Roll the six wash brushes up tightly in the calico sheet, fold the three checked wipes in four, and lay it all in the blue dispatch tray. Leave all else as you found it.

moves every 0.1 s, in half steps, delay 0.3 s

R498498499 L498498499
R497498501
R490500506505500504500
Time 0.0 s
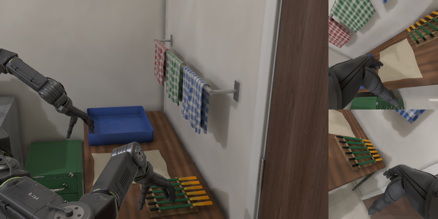C519 R499661504500600500581500559081t513490603i518589604m503590605r489590602l476588586e459625417 L425649601500600500420500441081t513510603i518411604m503410605r489410602l476412586e340579616

R481500515510502511500
R467502526518502522500 L497500501
R454500540524504534500
R440498551531506546500
R426490562538510558500
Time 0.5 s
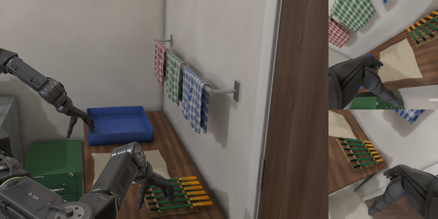C519 R497661505496600503581501559081t513490603i518589604m503590605r489590602l476588586e459625417 L425648601500600500420500441081t513510603i518411604m503410605r489410602l476412586e340579616

R415480570546514571500
R407464577550518582500e511500510
R406446581552522596500e512496512 Le502498501
R407426582552528609500e513498515
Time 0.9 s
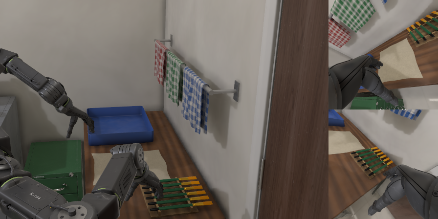C519 R486661514471593521581512557081t513490603i518589604m503590605r489590602l476588586e460625418 L425649601500600500420500441081t513510603i518411604m503410605r489410602l476412586e340579616

R419406581552534623500e515502516
R434390577549540634500e515502519
R459378571543544645500e515502519
R487374565537546658500e515500519
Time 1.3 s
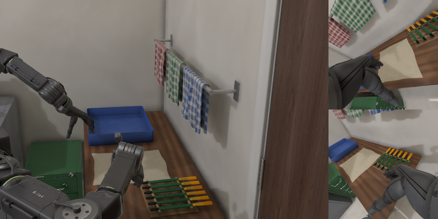C519 R470651528434557550575539554081t513490603i518589604m503590605r489590602l476588586e462625420 L425649601500600500420500441081t513510603i518411604m503410605r489410602l476412586e340579616

R519378558530548668500e516500521
R549394550521550677500e516498521
R577418544514550682500e516498521
R597448538508550686500e516498523 Le500500500
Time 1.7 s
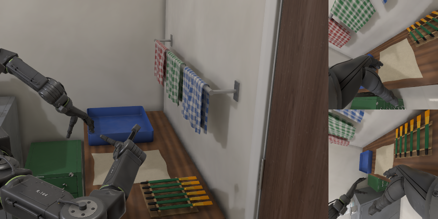C519 R464629541433483572539575553081t513490603i518589604m503590605r489590602l476588586e464625423 L425649601500600500420500441081t513510603i518411604m503410605r489410602l476412586e340579616

R610484531502552685500e516498523
R614518522495554682500
R608550510489556675500
R596576499483558665500e511494523
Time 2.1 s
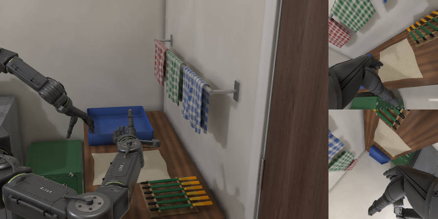C519 R478614548500439579471576558081t513490603i518589604m503590605r489590602l476588586e466625427 L425649601500600500420500441081t513510603i518411604m503410605r489410602l476412586e340579616

R572596488475558654500e510494520
R542610478464554645500e509492518
R507614468457548635500e508486520
R474608461451540625500
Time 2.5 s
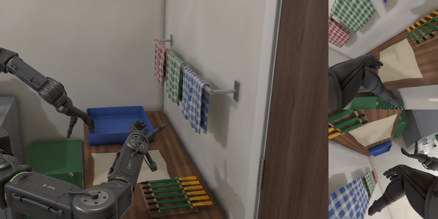C519 R498623550569480570437531571081t513490603i518589604m503590605r489590602l476588586e468624430 L425649601500600500419500441081t513510603i518411604m503410605r489410602l476412586e340578616

R446594456451532616500
R424578455451524607500
R410558452453516597500
R404540454456510587500e506486512
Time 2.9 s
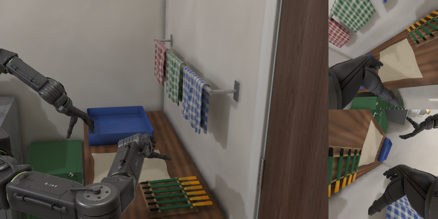C519 R501644544573551545445503584081t513490603i518589604m503590605r489590602l476588586e470622433 L425649601500600500419500441081t513510603i518411604m503410605r489410602l476412586e340579615

R405522457458504578500
R414510461463500567500
R425500466470498554500
R439496471475496543500
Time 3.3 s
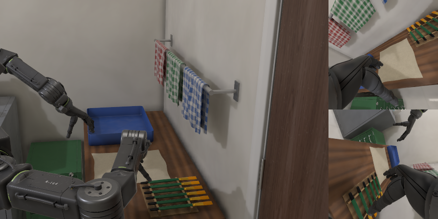C519 R486655536536591521454498589081t513490603i518589604m503590605r489590602l476588586e470620434 L425649601500600500420500441081t513510603i518411604m503410605r489410602l476412586e340579615

R453492477481498531500
R469494485488498521500
hold
hold
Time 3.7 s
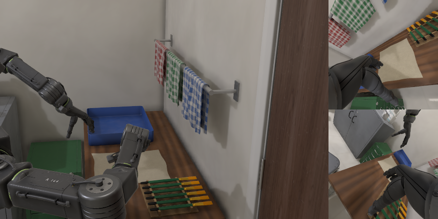C519 R473656530507600504453500588081t513490603i518589604m503590605r489590602l476588586e471619436 L425649601500600500420500441081t513510603i518411604m503410605r489410602l476412586e340579616

hold
hold
hold
hold
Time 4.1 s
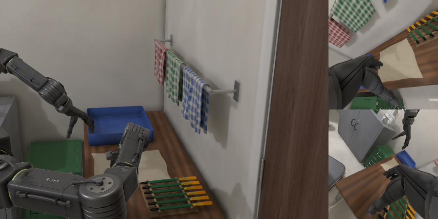C519 R470656528500600500453500588081t513490603i518589604m503590605r489590602l476588586e471619436 L425649601500600500420500441081t513510603i518411604m503410605r489410602l476412586e340579616

R496498498
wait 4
L496498503
L490494511503498499500
L483488525504496500500
L473482542506492501500e466494492
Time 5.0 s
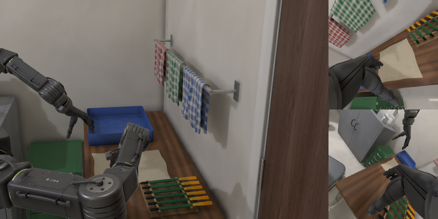C519 R470656528500600500453500588081t513490603i518589604m503590605r489590602l476588586e471619436 L425649601500600500419500441081t513510603i518411604m503410605r489410602l476412586e340579616

Re499492502 L462476560509488500500e452490488
L449468573511486501500e439488484
L436464582513484502500e426492482
L424460590513482502500e414498481
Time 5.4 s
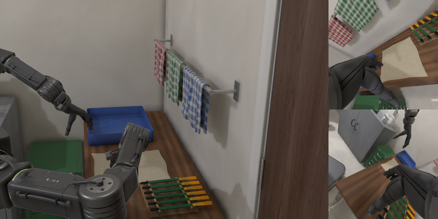C519 R470656528500600500453500588081t513490603i518589604m503590605r489590602l476588586e471619436 L423647606500600502421501439081t513510603i518411604m503410605r489410602l476412586e337579616

L411462593511480501500e405506476
L402464593507480499500e399516476
L394472587503480499500e394528476
L392480577499484497500e395542478
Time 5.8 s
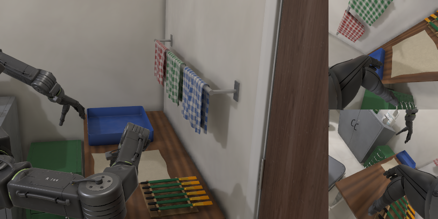C519 R470656528500600500453500588081t513490603i518589604m503590605r489590602l476588586e471618436 L413641620499600508427505432081t513510603i518411604m503410605r489410602l476412586e325578613

L395494565493488497500e399556480
L405508550489494495500e408570484
L418522536487500496500e420580490
L438532519485508495500e434592499
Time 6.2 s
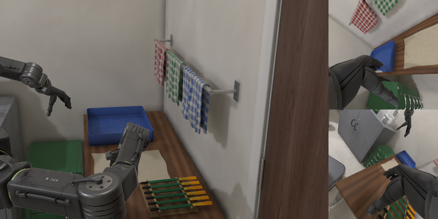C519 R470656528500600500453500588081t513490603i518589604m503590605r489590602l476588586e471618436 L396637634500600509434507425081t513510603i518411604m503410605r489410602l476412586e307582609

L458540504483516494500e450598507
L483544490484524492500e468602516
L504544478486532493500e487598523
L525542467487538494500e505596531
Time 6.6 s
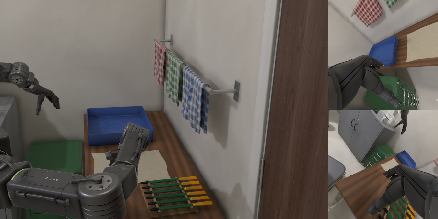C519 R470656528500600500453500588081t513490603i518589604m503590605r489590602l476588586e471618436 L383640640504600501434503425081t513510603i518411604m503410605r489410602l476412586e293595607

L540536459491544496500e520584536
L550528455495548496500e534572541
L555520451499550497500e540554541
L556512449503550499500e545540540
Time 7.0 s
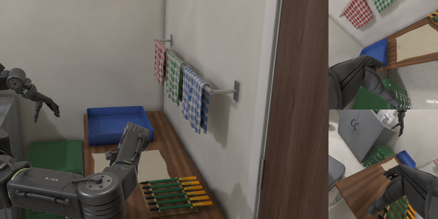C519 R470656528500600500453500588081t513490603i518589604m503590605r489590602l476588586e471618436 L384648636507599492422501437081t513510603i518411604m503410605r489410602l476412586e288611610

L553506450506548501500
L549502453508546502500
L542500458510542503500e546508529
L538496463513538502500
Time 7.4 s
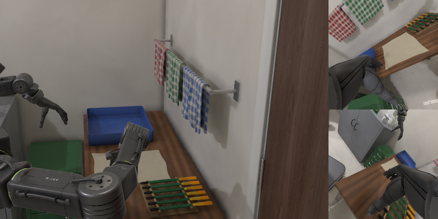C519 R470656528500600500453500588081t513490603i518589604m503590605r489590602l476588586e471618436 L393651628506599489408501462081t513510603i518411604m503410605r489410602l476412586e294621616

L528496469513532502500
L524496474512526503500
L516496481510520503500
L511496486505516503500
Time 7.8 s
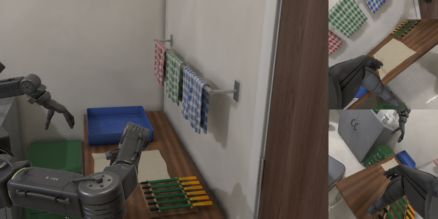C519 R470656528500600500453500588081t513490603i518589604m503590605r489590602l476588586e471617436 L400651622502600494401501485081t513510603i518411604m503410605r489410602l476412586e302623621

L506496492504510502500
hold
L499498497
hold
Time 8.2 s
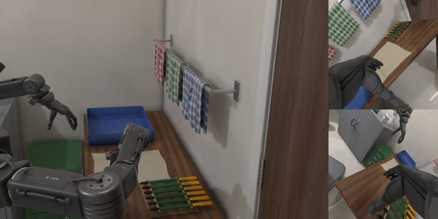C519 R470656528500600500453500588081t513490603i518589604m503590605r489590602l476588586e471617436 L403651619500600499400500496081t513510603i518411604m503410605r489410602l476412586e307624623

hold
hold
hold
L499498497
L497498496
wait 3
B500501499
B503506496
R498498499 B508515490
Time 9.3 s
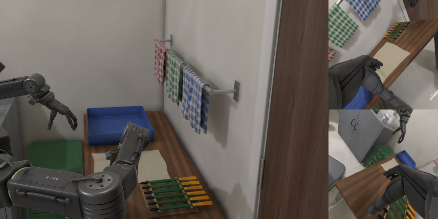C519 R470656528500600500453500588081t513490603i518589604m503590605r489590602l476588586e471617436 L403651619500600500400500498081t513510603i518411604m503410605r489410602l476412586e307624623

B513526482
B518536475
B522544469
B526550465
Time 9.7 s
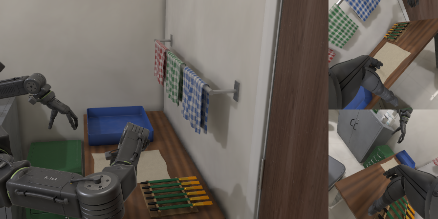C519 R470656529500600500454500589081t513490603i518589604m503590605r489590602l476588586e470617438 L404650620500600500400500499081t513510603i518411604m503410605r489410602l476412586e308624627

B529555461
B531559458
B532561457
B532560457
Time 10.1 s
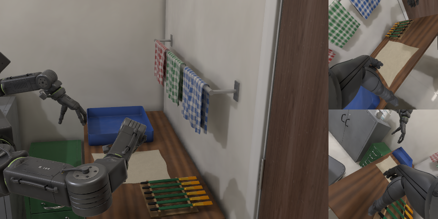C519 R469656539500600500462500592081t513490603i518589604m503590605r489590602l476588586e461617448 L411651636500600500400500507081t513510603i518411604m503410605r489410602l476412586e317624650

L498498499 B531558459
B528554461
B525549465
B521542470
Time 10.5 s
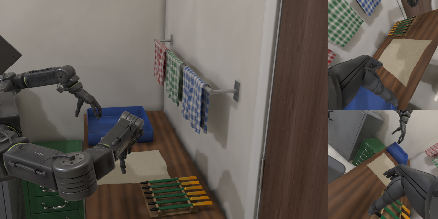C519 R469656554500600500473500596081t513490603i518589604m503590605r489590602l476588586e450617463 L424651657500600500402500520081t513510603i518411604m503410605r489410602l476412586e332624682

B517533477
B512523484
B507513491
hold
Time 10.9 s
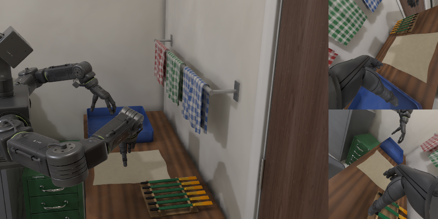C519 R471656565500600500484500599081t513490603i518589604m503590605r489590602l476588586e442617477 L437651672500600500405500530081t513510603i518411604m503410605r489410602l476412586e348624707

hold
hold
hold
hold
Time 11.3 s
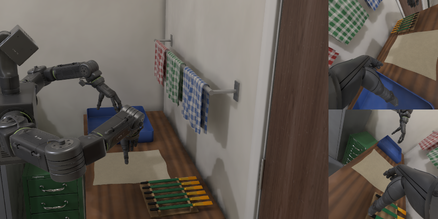C519 R472656569500600500487500599081t513490603i518589604m503590605r489590602l476588586e440617481 L441651677500600500406500533081t513510603i518411604m503410605r489410602l476412586e353624715

hold
hold
hold
hold
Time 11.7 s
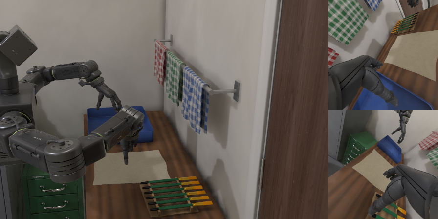C519 R471656568500600500487500599081t513490603i518589604m503590605r489590602l476588586e441617481 L441651676500600500406500533081t513510603i518411604m503410605r489410602l476412586e353624714

Ri501500500r500495501l500499500
Rm501500500r500472499l501485506
Ri502500500r501448478l504459500
Rm502500500r502454460l506448478
Rr501476458l504464462
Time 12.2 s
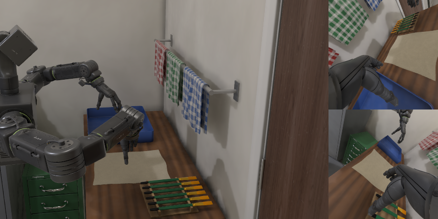C519 R471656568500600500487500599081t513490603i518589604m503590605r489586603l477586586e441617481 L441651676500600500406500533081t513510603i518411604m503410605r489410602l476412586e353624714

Rr500494476
Rr500500491l500500485
Rr500501497l501500496
R500500500r501500498
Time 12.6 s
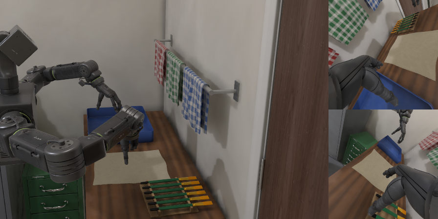C519 R471656568500600500487500599081t513489603i520589604m505590605r491534561l482532561e441617481 L441651676500600500406500533081t513510603i518411604m503410605r489410602l476412586e353624714

R504502502l501500498
R511506505t500501500i500497501l500500497
R520512510500498500500t500508502i500494502m500496501r500500499
R531516515500496500500t500501500i500496501m500498500r500501500
R539520521t500504501i500497500m500496500
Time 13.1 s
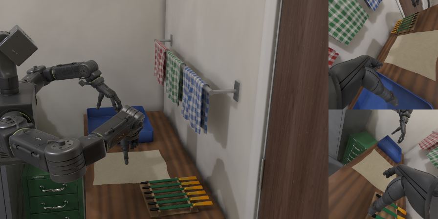C519 R472656568500600500487500599081t513489603i520589604m505590605r492534556l482532552e441617482 L441651676500600500406500533081t513510603i518411604m503410605r489410602l476412586e353624714

R542524523500496500500t500505500i500498499m500496499
R546526524501496498500i500497500m500496500
R547526523501496498500t500505500i500495500m500495500
R547526523501496498500t500505500i500495500m500495500
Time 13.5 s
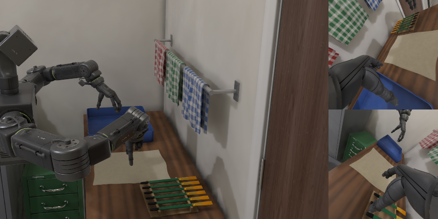C519 R476658571500600500485500599079t513493604i520583606m505587606r492534555l482532550e444618485 L441651676500600500406500533081t513510603i518411604m503410605r489410602l476412586e353624714

R546526524500496500500t500505500i500496500m500495500
R546526524500496500500t500505500i500496500m500495500
R546524524501496498500t500505500i500495500m500495500e528504544
R546526524501496498500t500505500m500495500
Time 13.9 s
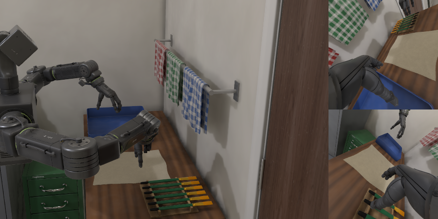C519 R484663575500600500483500599066t513500605i520578605m505580605r492534555l482532550e449620491 L441651676500600500406500533081t513510603i518411604m503410605r489410602l476412586e353624714

R547524523499496497500t500505500i500496500m500495500
R547526523499496497500t500504500i500495500m500495500
R545526522501496498500t500504500m500491500
R543526521501496498500t500504500i500495500m500495500
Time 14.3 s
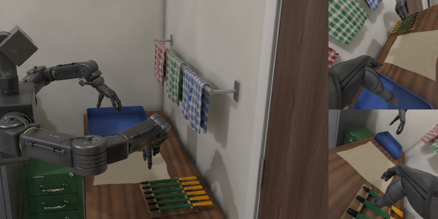C519 R492667579499600500480500598055t513507605i520573605m505574605r492534555l482532550e454621498 L441651676500600500406500533081t513510603i518411604m503410605r489410602l476412586e353625714

R536526517t500504500i500495500m500495500
R529526514t500504500i500495500m500496500
R522526510t500504500i500495500m500495500
R514526507t500504500
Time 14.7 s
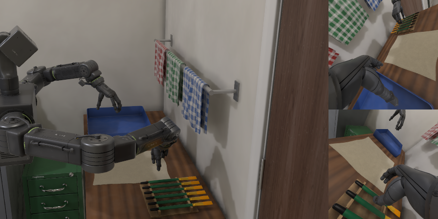C519 R500671583500600500478500598043t513511605i520567605m505566605r492534555l482532550e458624506 L441651676500600500406500533081t513510603i518411604m503410605r489410602l476412586e353625714

R511526505t500504500i500497500m500497500
R510528503500500500500t500508499i500495499m500495499r500500499l500501499
R510526503t500501500i500498500m500498500r500499500l500501500
R508524502t500503500i500498500m500498500
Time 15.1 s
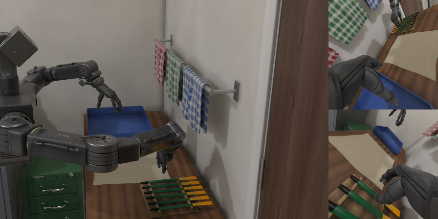C519 R504676585500600500477500597033t513516605i520561605m505561605r492534555l482532550e460626511 L441651676500600500406500533081t513510603i518411604m503410605r489410602l476412586e353625714

R506520501t500499500i500501500m500501500l500500501
R504516500m500501500
hold
hold
